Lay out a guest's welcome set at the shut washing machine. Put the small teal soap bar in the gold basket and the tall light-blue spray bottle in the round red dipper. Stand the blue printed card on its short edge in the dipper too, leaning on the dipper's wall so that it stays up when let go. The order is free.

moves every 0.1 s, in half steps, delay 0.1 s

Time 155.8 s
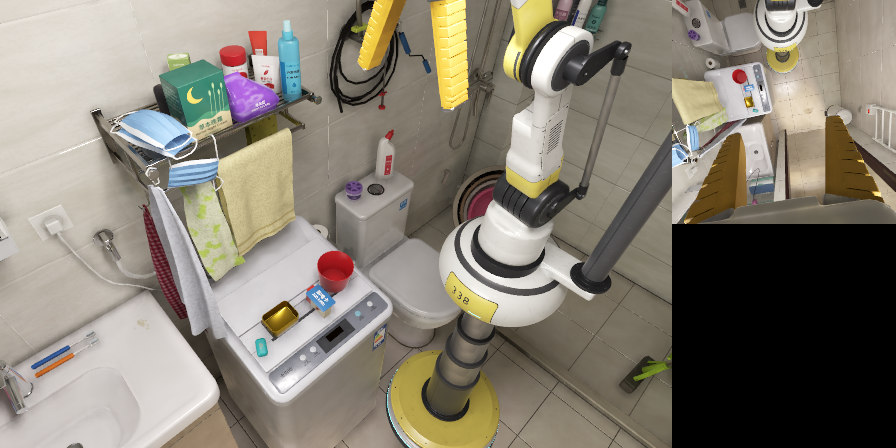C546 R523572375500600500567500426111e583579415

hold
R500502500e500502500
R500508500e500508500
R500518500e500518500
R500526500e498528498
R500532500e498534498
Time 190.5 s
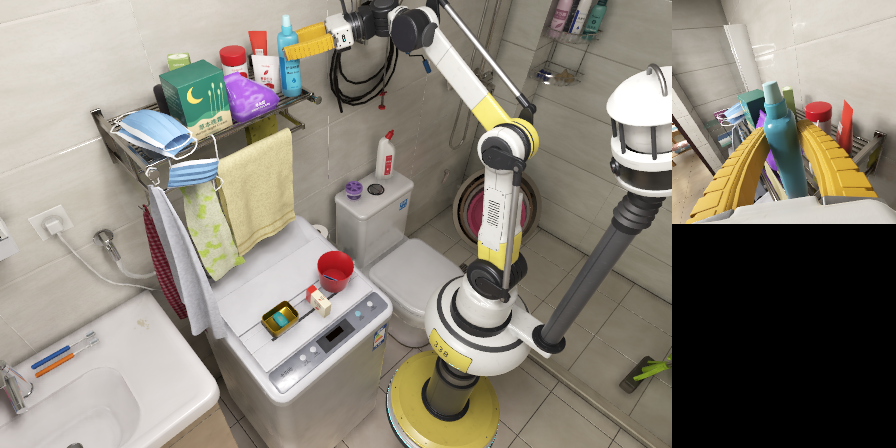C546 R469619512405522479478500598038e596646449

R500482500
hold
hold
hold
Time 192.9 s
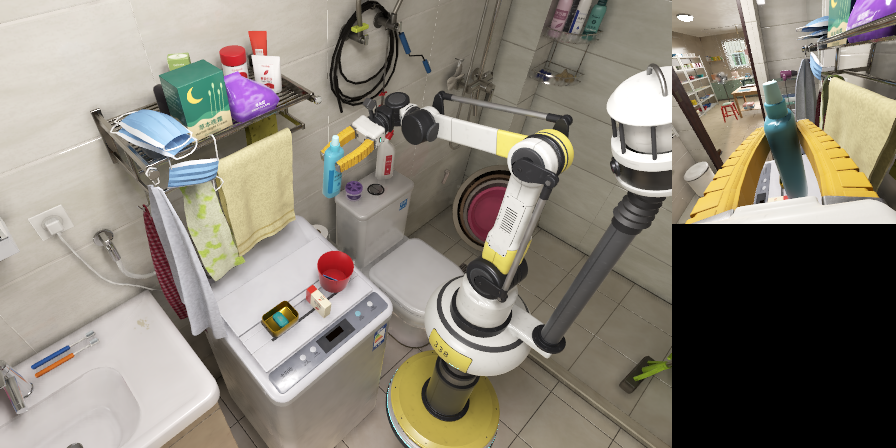C546 R498687478431521431429493570038e607644438

R509600486506478499500
R509602484506480499500
R511602483503480497500
R511602483503482497500
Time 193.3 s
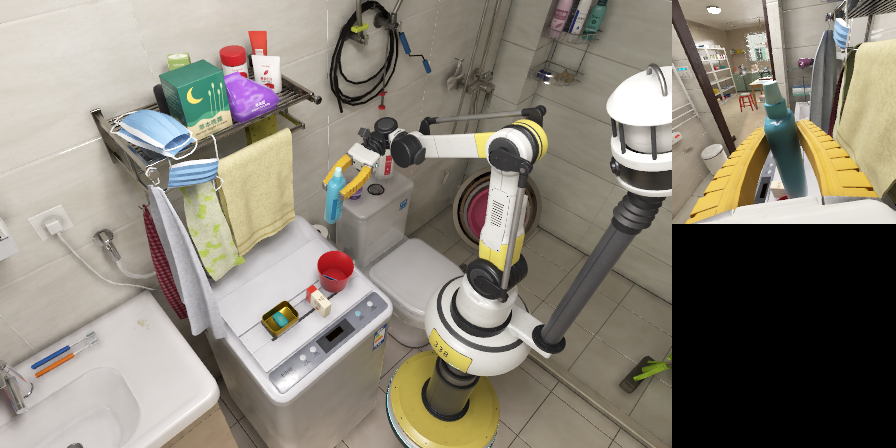C546 R500706475440522423420491559038e600645446

R509602486506486499500
R509600484506488499500
R511598483504488499500
R511594483504490499500
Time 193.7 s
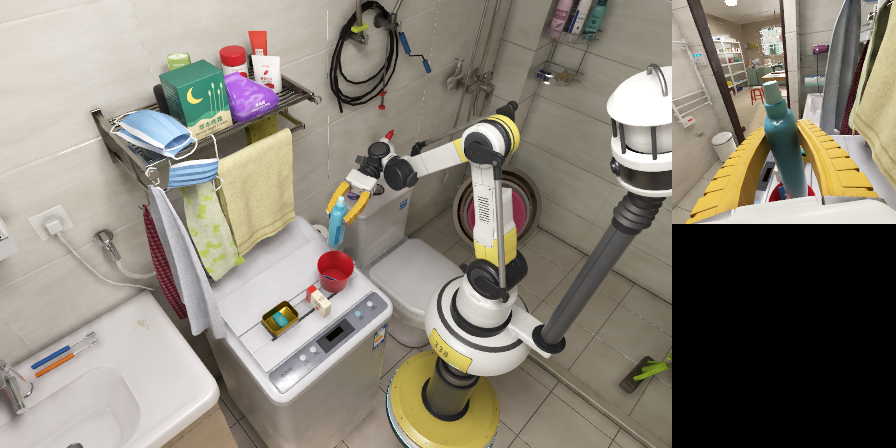C546 R502729471449523417414490550038e590650458

R508572488503494497500
R504546491502496498500
R503522495
R500506500502498500500
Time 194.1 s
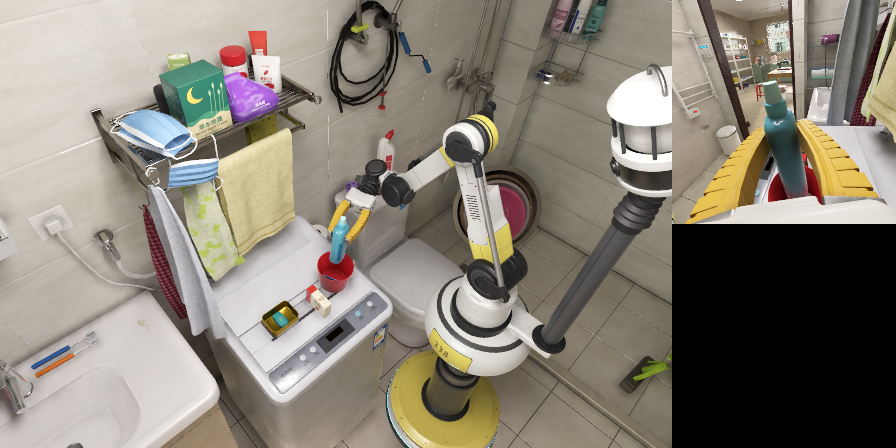C546 R503743469452524415412490547038e581655467

hold
R500498500
R500502500
R500516502
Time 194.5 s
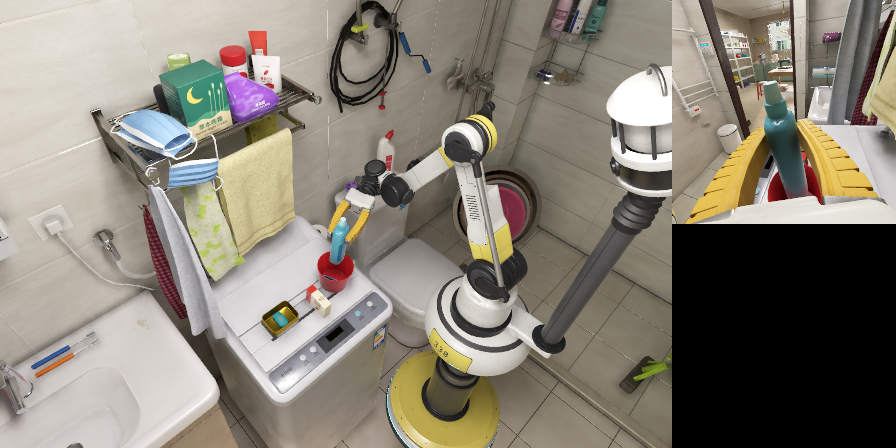C546 R503743469453525415412490546038e581656468

R497536505
R495560507
R493576508
R495574507
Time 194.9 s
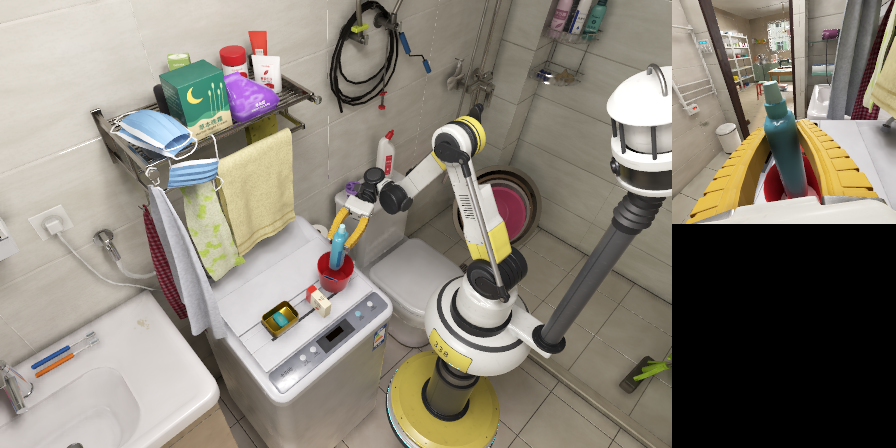C546 R503753470453524415412490546038e576660473

R495562505
R497544503
R498530502
R500524502
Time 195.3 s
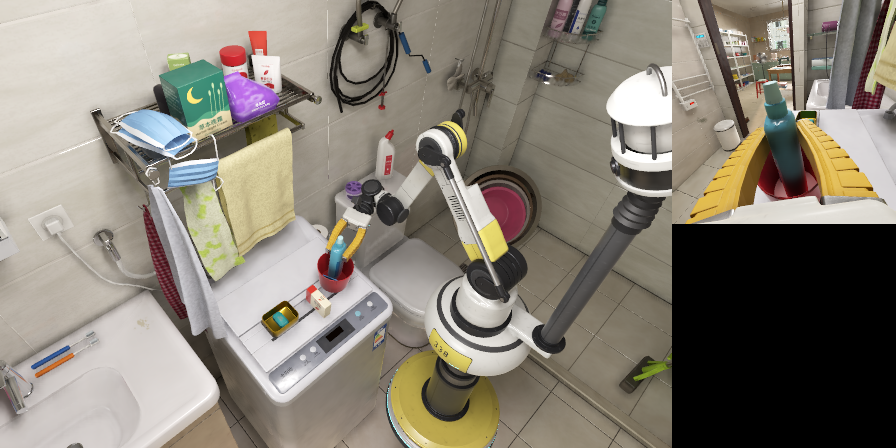C546 R502766471453524415412490546038e569669482

R500520502502500500531
R498512502
R498504500500500500500
R500500500
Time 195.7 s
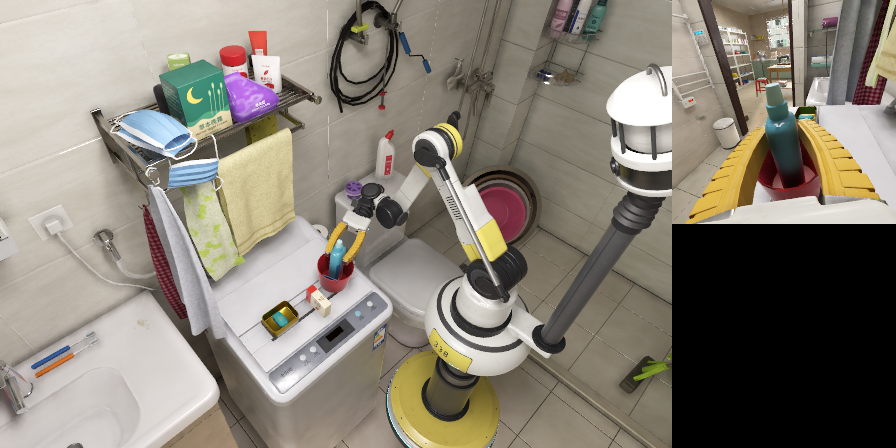C546 R501769471453524415412490546052e567672484

hold
hold
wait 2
R502482500
R504462499
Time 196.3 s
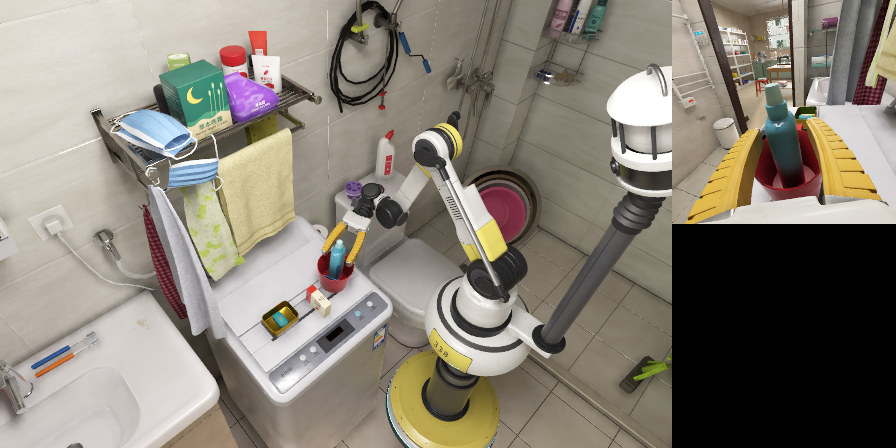C546 R502769471453524415412490546066e567672484

R507438496
R507422496
R510414498
R513414503
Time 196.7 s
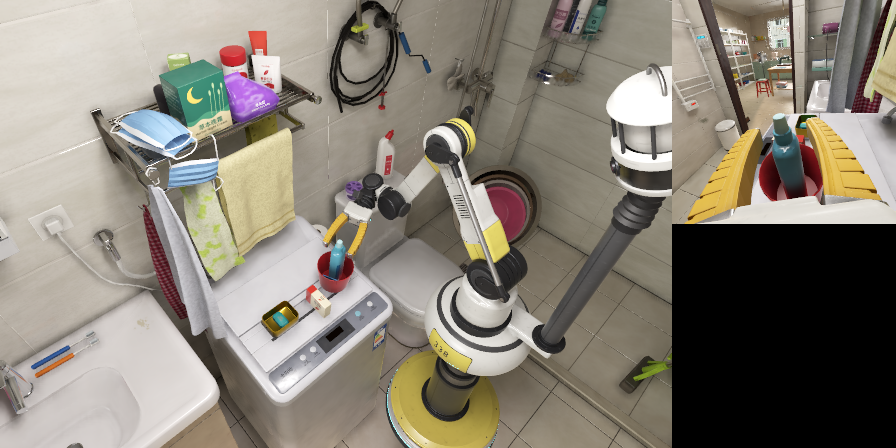C546 R503757471453525415412490546066e574663477

R515418513
R518424519
R516444517
R511462512
